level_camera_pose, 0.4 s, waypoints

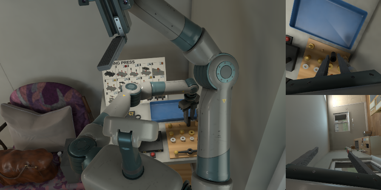R -106 216 422, -15 -9 -98, 22 97 -12, 128. L 187 1197 1118, 0 100 0, 84 0 54, 33. Base. Camera 2119, -5 66 75, 100 7 0
R473554355485491402522597488128 L547799530500600500584500554033 B500500500

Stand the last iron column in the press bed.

L547799529501600501584499554003
